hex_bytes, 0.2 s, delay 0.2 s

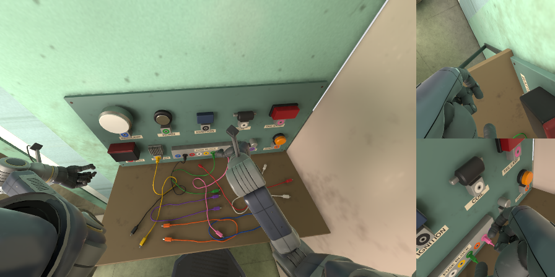R 65 455 340, -51 65 56, 82 17 55, 25, tips 16 20 106, 17 74 108, 7 44 74, -10 40 66, -22 39 60. L -483 589 320, 83 39 41, 44 -90 -4, 25, tips 16 -19 106, 17 -75 108, 6 -43 74, -10 -41 66, -22 -39 60. Base. Camera 758, 0 76 65, 100 0 0

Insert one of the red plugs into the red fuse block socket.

6FC7F8A0B76275F803BEE8008008008008008008008008008008008008008008007CE8E99827D762E9F5BDE800800800800800800800800800800800800800800800800800800
